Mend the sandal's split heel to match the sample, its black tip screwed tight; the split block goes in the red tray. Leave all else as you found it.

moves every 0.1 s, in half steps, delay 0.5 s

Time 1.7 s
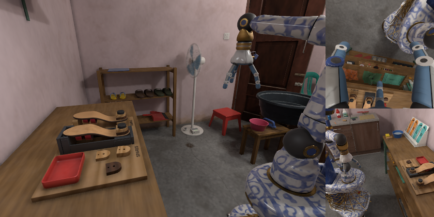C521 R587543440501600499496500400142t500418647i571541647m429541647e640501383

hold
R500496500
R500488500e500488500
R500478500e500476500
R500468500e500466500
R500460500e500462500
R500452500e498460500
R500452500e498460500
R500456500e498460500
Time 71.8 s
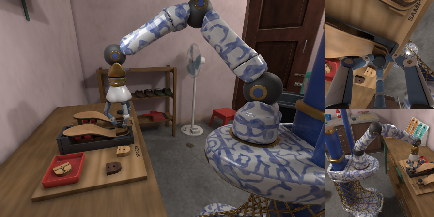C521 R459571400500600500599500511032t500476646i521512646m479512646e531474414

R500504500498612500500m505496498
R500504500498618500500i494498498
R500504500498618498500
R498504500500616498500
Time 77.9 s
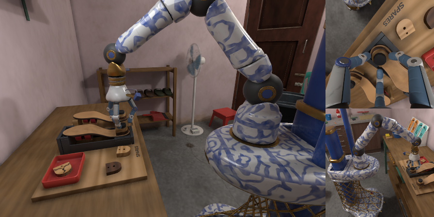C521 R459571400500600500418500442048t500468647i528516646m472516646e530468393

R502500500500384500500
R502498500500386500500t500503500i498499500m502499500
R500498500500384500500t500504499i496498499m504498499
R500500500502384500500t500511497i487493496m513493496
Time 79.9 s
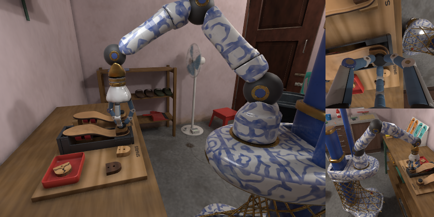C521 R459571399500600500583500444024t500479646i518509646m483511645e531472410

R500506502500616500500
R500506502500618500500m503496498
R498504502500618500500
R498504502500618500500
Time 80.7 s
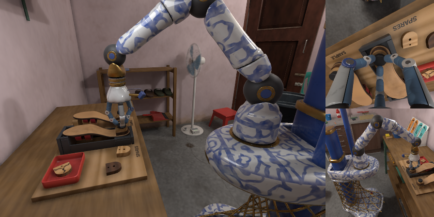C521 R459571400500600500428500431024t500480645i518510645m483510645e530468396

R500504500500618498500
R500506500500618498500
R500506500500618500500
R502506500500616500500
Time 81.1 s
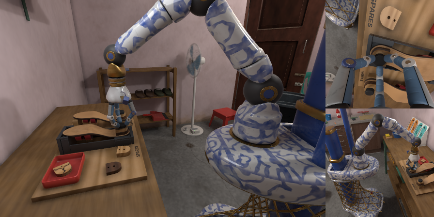C521 R459571400500600500401500513024t500480646i517510645m483510645e529468390

R502506500500616500500
R500506500500616500500
R502506500500616500500
R502506500500618500500
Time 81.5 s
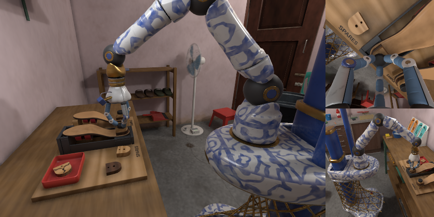C521 R459571400501600500449500586024t500480646i517510645m483510645e528468384

R502506498500618500500
R500506498498616498500
R500506498498616498500
R502506498500618498500
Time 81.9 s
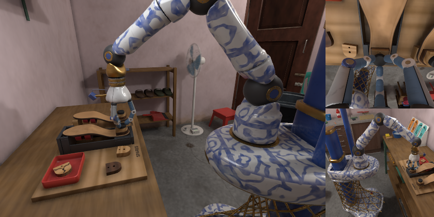C521 R459571400500600500535500594024t500480645i517510645m483510645e527469378

R502506498500608500500
R500506498500568500500
R500506498500524498500
hold
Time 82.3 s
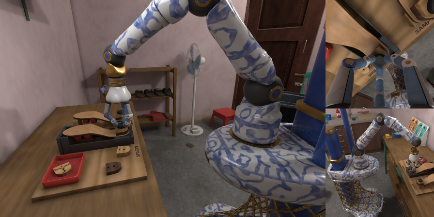C521 R459571400500600500595500531024t500480645i517510645m483510645e525471372

hold
R500502498500498500500i496499499m502497499
R500498498500488500500t500501500i499500500m501499500
R502498498500446500500t500499500i501500500m499500500
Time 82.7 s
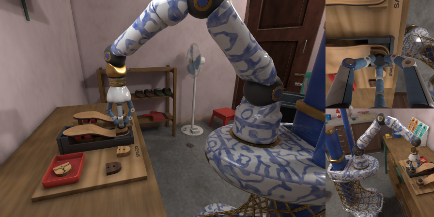C521 R459571400500600500595500469024t500480645i517510645m483510645e524473366

R500498500500404500500t500498500i501500500m499501500
R500500502500388500500t500497500i502500500m497502500
R500500500500386500500t500497500i503501500m497502500
R500498500500384502500t500494500i506503500m494504500
R500500500500384502500t500492500i509505500m492505501
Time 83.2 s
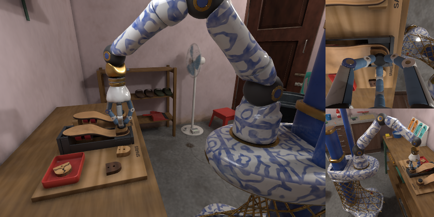C521 R459571400500600500596500472024t500480645i518510646m483509645e524473366

R500500502500384500500t500492501
R500498502500386500500i505503501
R500500500500386500500m497502501
R500500500500384500500
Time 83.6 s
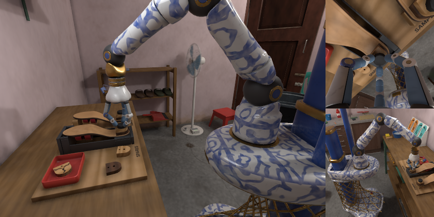C521 R459571399501600500587499550029t500477646i519511646m481511645e526470372

R498500500500384500500
R500498502500386502500
R500498502500384502500
R500500500502384500500
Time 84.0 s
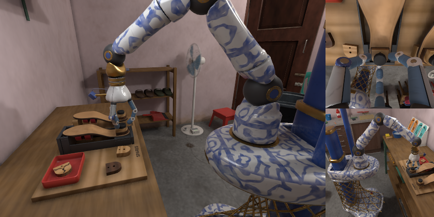C521 R459571400500600500516500599046t500469646i528515646m474515646e527469379

R500500500502386500500
R500500500500386500500
R500500502500384500500
R500500500502384500500
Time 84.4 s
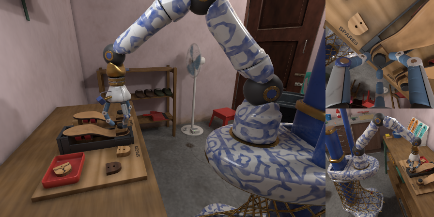C521 R459571400500600500433500574049t500468647i529516647m472516646e528468385

R500500500502384500500
R500500500500386498500
R500500500500386498500
R500500500500384500500
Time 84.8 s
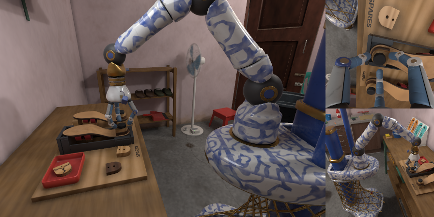C521 R459571400500600500400500495049t500468647i529516647m472516646e529468390

R502500500500384502500
R502500500500384500500
R500500500502384500500
R500500500502384500500t500503500i497499500m502499500
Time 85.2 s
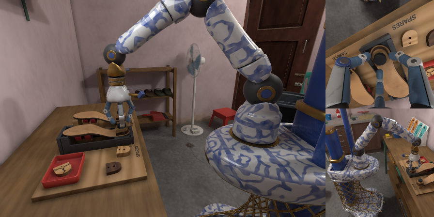C521 R459571400500600500442500419049t500468647i528516647m472516646e530468396

R502498500500384500500t500503499i495498499m504498499
R500500500500386500500t500510497i487493495m513492496
R500502500500384500500t500504500i497498500m503498500
R500506500500392500500t500507501i498499501m502499501e500520545
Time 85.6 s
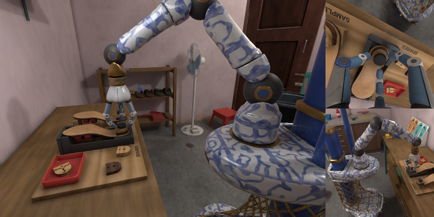C521 R459571400500600500527500404049t500468647i528516647m472516646e530469402

R500504500500436502500t500501502i500500502m500500502
R500500500500480500500t500503501i498499501m502499501
Rt500503500i496498500m503498500
Rt500506498i494496498m506496498
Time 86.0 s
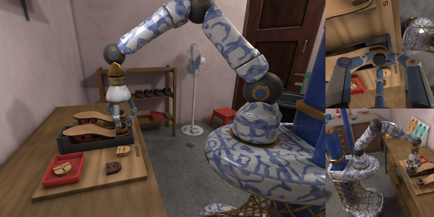C521 R459571400501600500592500461039t500472645i523514646m476514645e531471409

R500502502500508500500t500509497i490494496m510494496
R502502500500550500500t500505497i495497497m506497497
R500504500498594500500t500506498i495497498m506497498
R500504502498614500500i495498498m504497498
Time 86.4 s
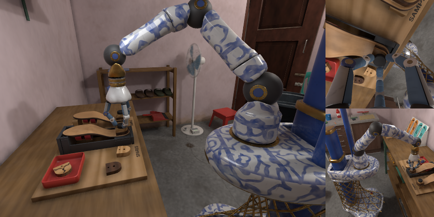C521 R459572399500600500599500512031t500477647i521512646m479512646e531474415

R500504500500618500500
R500504500500620500500i494498498m504496498
R500504500500618500500
R500504500500618500500
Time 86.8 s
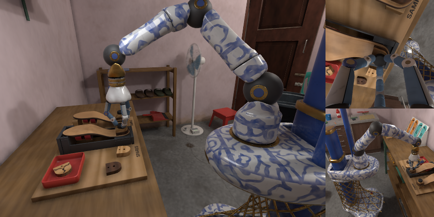C521 R459572399500600500600500495025t500480646i518510646m483511646e531473413

R500504500498618500500
R500504500498618500500
R500504500498616498500t500504498i494498498m504495498
R498504500498618498500
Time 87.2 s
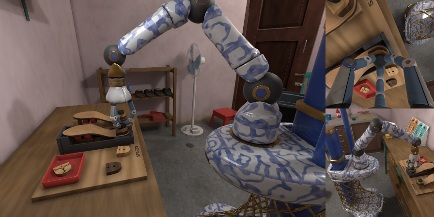C521 R459572400500600500560500420025t500480646i518510646m483511645e530470406

R498504500500620500500
R498504500500618500500i494499498
R498504500500618500500
R498504500500618500500
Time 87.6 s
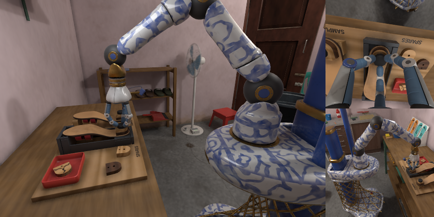C521 R459572400500600500476500403025t500480646i518510646m483511646e530469400

R500504500498618500500
R500504500498618500500
R498504500500618500500
R498504500500618500500
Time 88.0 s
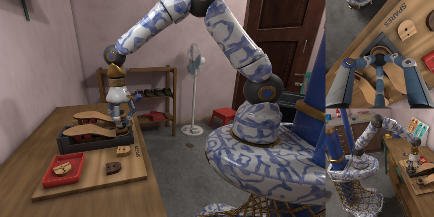C521 R459572400500600500409500458025t500480646i518510646m483510645e529468393

R500504500500620500500
R500504500500618500500
R500504500500618500500e496504480
R500504500500618500500
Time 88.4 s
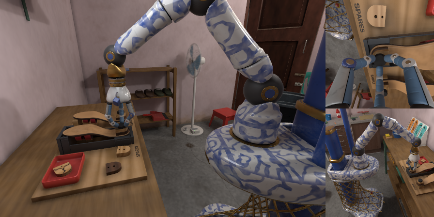C521 R459572400500600500411500545025t500480646i518510645m482510645e528468388

R500506500500618500500
R500506500500618500500
R500504500500618500500
R500506500500618500500
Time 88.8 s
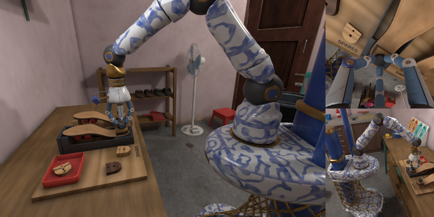C521 R459572400500600500479500598025t500480646i517510645m482510645e527468381

R502506500500618500500
R502506500500616500500
R500506500500610500500
R500506498500570500500e491514471
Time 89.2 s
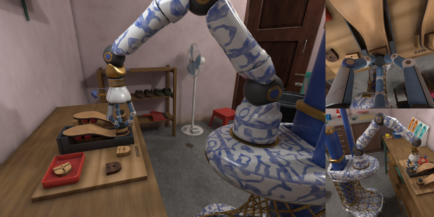C521 R459572400500600500564500577025t500480646i518510645m482510645e526470376

hold
R500506500500506500500i493501498m502493498
hold
hold
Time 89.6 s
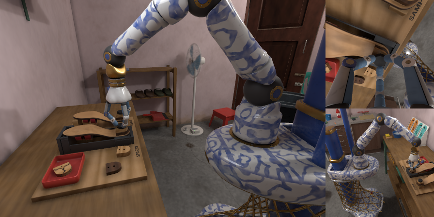C521 R459572400500600500600500499024t500480646i518510645m483511645e525471370

R500500500500498498500t500502499i496501499m501496499
R500496500500490498500t500501500i500500501m500501500
R500498500500458500500t500499500i502500500m500502500
R502498500500424500500t500498500i503500500m499503500
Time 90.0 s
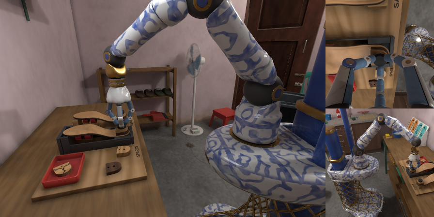C521 R459572400500600500595500469024t500480646i519508645m484511645e524473366

R500498500500408500500t500497500i503501500m498502500
R500500500500404500500t500499500i500499500m500501500
R500500500500406500500t500494501i505503501m494502501
R500500500500406502500t500501501i499502501m499499501
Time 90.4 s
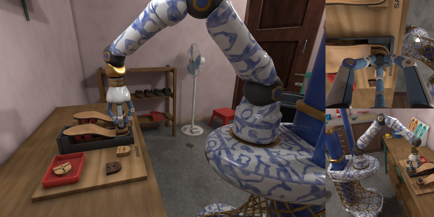C521 R459571400500600500596500473024t500480645i518510645m483510645e524473366

R500502502500404502500t500502500i496500500m501497500
R500504502500412500500t500514495i482492492m516490493
R498502500500446500500t500500501i497499500m502498500
Rt500504499i496497499m504498499
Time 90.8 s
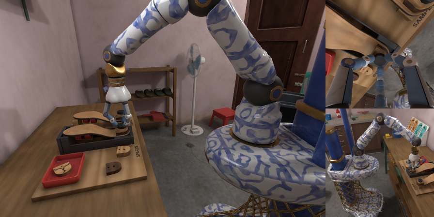C521 R459571399501600500593499537029t500478646i521510646m482513645e525471371

Ri499498500
Rt500504498
R500504500500506500500
R500506500500538500500i499497499
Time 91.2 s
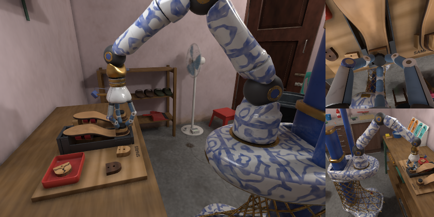C521 R459572400500600500546500589025t500479646i517510645m482510645e526469376

R500508500500572498500t500502499
R500510500498586498500i498499499
R500508498498588500500i496501499
R502508498500590500500
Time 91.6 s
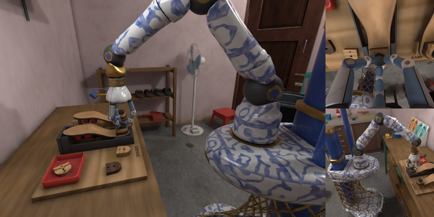C521 R459571400500600500539500592022t500480646i516510645m483509645e527469377

R500508498500590498500
R500508498500586498500
R500508500500580500500
R502508498500562500500
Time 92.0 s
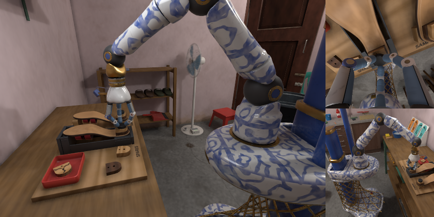C521 R459571400500600500574500567022t500482645i518506645m485513645e526470374

R500508498500542498500
R500508500500522498500
hold
hold
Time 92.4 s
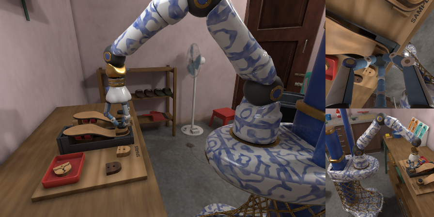C521 R459571400500600500600500509022t500482644i518505645m486514645e525472369

R500508500500506500500i497501499m500496499
Ri499500500m500498500
Rt500499500i501500500m499500500
R500506500500504498500t500498500i501501500m498500500
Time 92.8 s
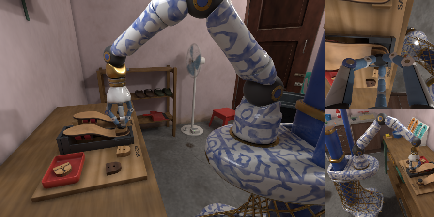C521 R459571400500600500597500477022t500482644i518506645m487515645e524473367

R500500500t500497500i502501500m497501500
R500490500t500497500i502502500
R504464501500498500500t500493501i506505501m493502501
R513438504500490500500t500487502i510509502m487503502
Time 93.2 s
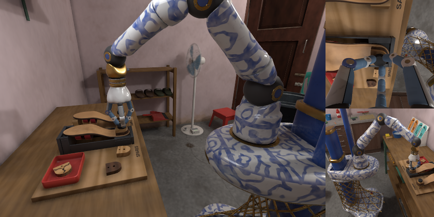C521 R459572400500600500597500475022t500482644i518506644m487515644e524473367

R539424511500466500500t500486502i511510502m485504502
R564420519500440500500t500489501i509508501m488502501
R580428524500424500500
R582446524502422500500
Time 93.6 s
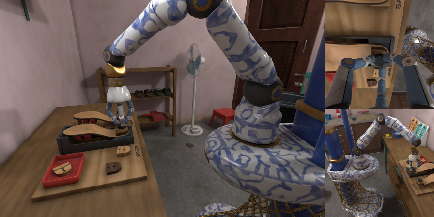C521 R459571400500600500597500474027t500479644i520506644m485516644e524473366

R560470518502442498500i501502500m498500500
R532488508500470498500
R511498504500488498500
hold
